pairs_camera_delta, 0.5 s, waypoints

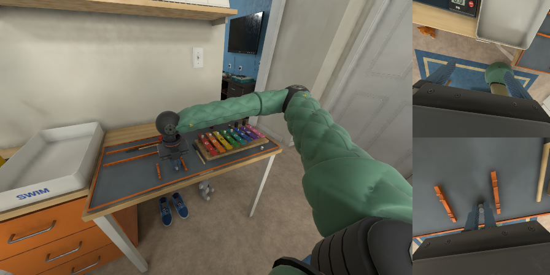R -128 125 590, 0 83 56, 91 -23 34, 13. L -656 11 253, 0 83 56, 92 -22 34, 110. Base. Head -24 34. Camera 1225, 1 -83 -56

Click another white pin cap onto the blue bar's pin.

R: position x=+42 y=-52 z=+8 grip=-13 | L: position x=+0 y=+0 z=+0 rotation rx=+0.0 ry=+0.0 rz=+0.1 | base forward=+0 left=+0 turn_left=+0.0
